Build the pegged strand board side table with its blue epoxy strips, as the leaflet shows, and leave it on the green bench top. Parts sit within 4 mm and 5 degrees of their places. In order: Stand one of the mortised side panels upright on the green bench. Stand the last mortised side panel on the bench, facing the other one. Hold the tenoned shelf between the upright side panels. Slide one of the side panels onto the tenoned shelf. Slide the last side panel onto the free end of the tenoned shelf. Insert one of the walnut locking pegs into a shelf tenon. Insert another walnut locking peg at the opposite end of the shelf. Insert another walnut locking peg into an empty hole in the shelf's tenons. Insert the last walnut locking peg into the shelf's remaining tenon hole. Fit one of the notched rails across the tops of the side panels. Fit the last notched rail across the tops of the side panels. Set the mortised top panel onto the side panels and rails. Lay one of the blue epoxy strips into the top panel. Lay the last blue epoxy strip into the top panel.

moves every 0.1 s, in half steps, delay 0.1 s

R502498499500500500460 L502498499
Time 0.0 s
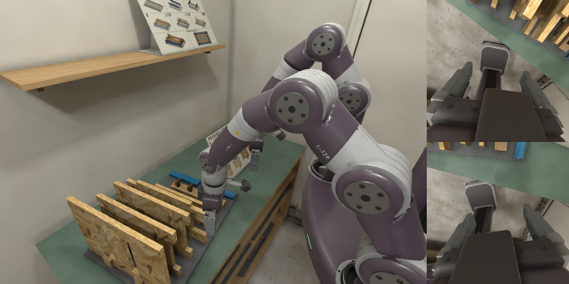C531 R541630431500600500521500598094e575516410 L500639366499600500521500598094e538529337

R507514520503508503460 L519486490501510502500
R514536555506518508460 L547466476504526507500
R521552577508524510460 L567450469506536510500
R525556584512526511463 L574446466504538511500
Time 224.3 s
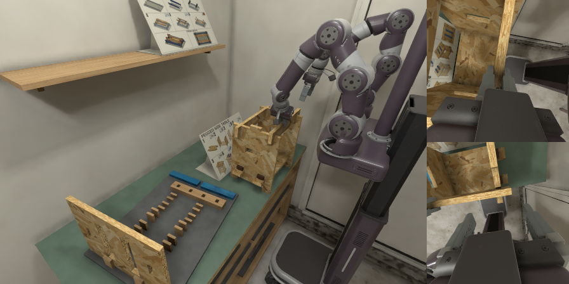C531 R622598532486598510560500580094e684508503 L589622499533584542579500439017e598515450

hold
L490506506
L493506504
hold
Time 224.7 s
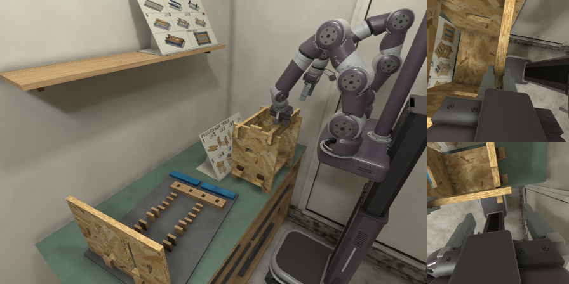C531 R622599532486598510560500580094e684508503 L588623500532585542579501439017e597516451

hold
hold
L500500498
L500504498
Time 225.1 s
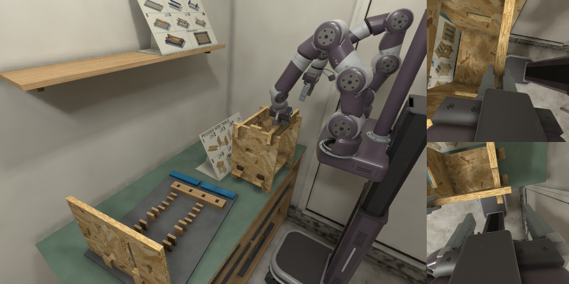C531 R622598533486598510560500580094e684508503 L588624500532585542579501439017e597516451

L501504496
hold
L500498498
hold
L500500498
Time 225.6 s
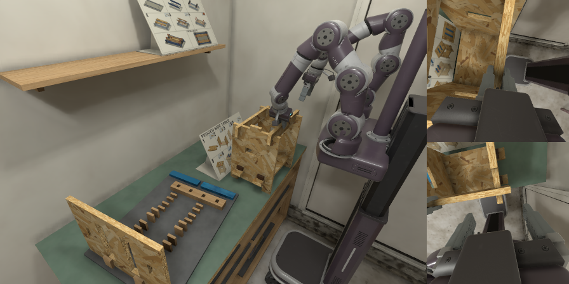C531 R621599533486598510560500580094e684508503 L588624500532585542579501439017e596516451

L500508498
L500518498
L500520498
L500518498
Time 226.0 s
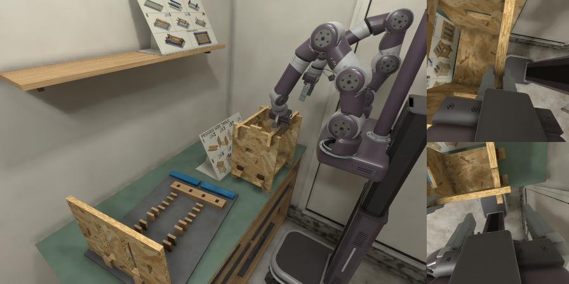C531 R621599533486598510560500580094e684508503 L588628500532585542579501439017e594518453

L500514498500500500500
L500510498
hold
hold
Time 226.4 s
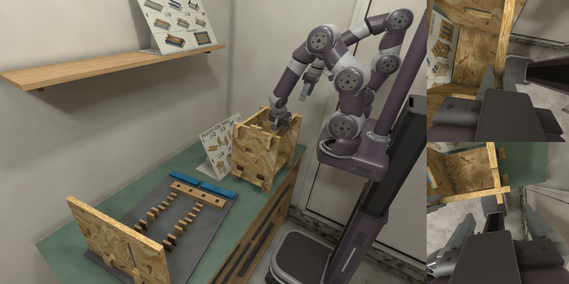C531 R622598533486598510560500580094e684508503 L588630500532585543579501439017e593519454

L500504498
hold
L500506498498500500527
hold
hold
